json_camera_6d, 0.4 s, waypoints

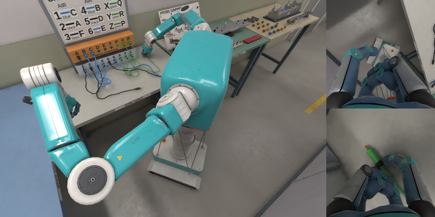R -144 -459 1313, -27 20 94, 45 89 -6, 0, tips 0 18 95, 15 0 123, 0 -16 67, -15 0 123. L -348 28 590, -16 50 85, -75 -62 22, 0, tips 0 -18 95, 15 0 123, 0 16 67, -15 0 123. Base. Camera 1597, 1 -62 -78
{"right": {"position": [-0.144, -0.459, 1.313], "rotation": [0.851, -0.411, 0.328, 0.454, 0.889, -0.063], "gripper": 0.000, "thumb": [0.000, 0.018, 0.095], "index": [0.015, 0.000, 0.123], "middle": [0.000, -0.016, 0.067], "ring": [-0.015, 0.000, 0.123]}, "left": {"position": [-0.348, 0.028, 0.590], "rotation": [-0.638, 0.603, -0.479, -0.753, -0.620, 0.221], "gripper": 0.000, "thumb": [0.000, -0.018, 0.095], "index": [0.015, 0.000, 0.123], "middle": [0.000, 0.016, 0.067], "ring": [-0.015, 0.000, 0.123]}, "base": [0.000, 0.000, 0.000]}

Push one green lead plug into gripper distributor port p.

{"right": {"position": [-0.146, -0.456, 1.321], "rotation": [0.852, -0.409, 0.327, 0.452, 0.890, -0.064], "gripper": 0.000, "thumb": [0.000, 0.023, 0.084], "index": [0.016, 0.000, 0.124], "middle": [0.000, -0.016, 0.075], "ring": [-0.017, 0.000, 0.125]}, "left": {"position": [-0.348, 0.029, 0.590], "rotation": [-0.638, 0.603, -0.479, -0.753, -0.620, 0.221], "gripper": 0.000, "thumb": [0.000, -0.024, 0.085], "index": [0.015, 0.000, 0.123], "middle": [0.000, 0.017, 0.076], "ring": [-0.015, 0.000, 0.123]}, "base": [0.000, 0.000, 0.000]}
